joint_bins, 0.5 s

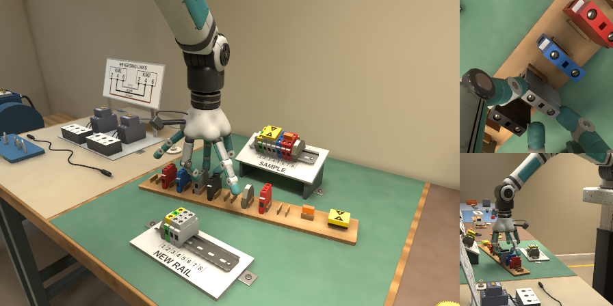R joints 6 63 70 4 47 16, 717 -49 909, 1 6 -100, 91 -41 -1, 38, tips 0 -27 147, 113 -36 129, 16 23 148, -16 22 147, -112 -37 129. Torso joints 812. Camera 144 -244 1220, 89 21 -41, 23 -97 -1

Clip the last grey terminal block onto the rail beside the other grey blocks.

128 118 135 127 132 135 33 128 129 128 122 129 134 127 126 127 129 127 127 134 130 133 128
